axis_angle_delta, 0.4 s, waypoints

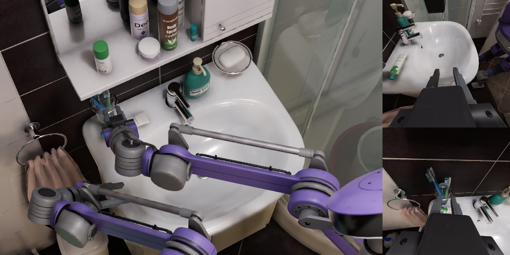R 615 225 1038, 82 -15 -55, -17 -99 1, 22. L 444 287 930, 0 -80 -60, -100 0 0, 34. Camera -178 457 2480, 40 -24 -88, -48 -88 2

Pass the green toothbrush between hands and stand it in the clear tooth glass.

right position: -5.2 0.9 0.4; rotation: 0.16 -0.96 0.24 0.2; gripper: 8.0
left position: 0.0 0.0 0.0; rotation: 0.57 -0.55 0.62 0.2
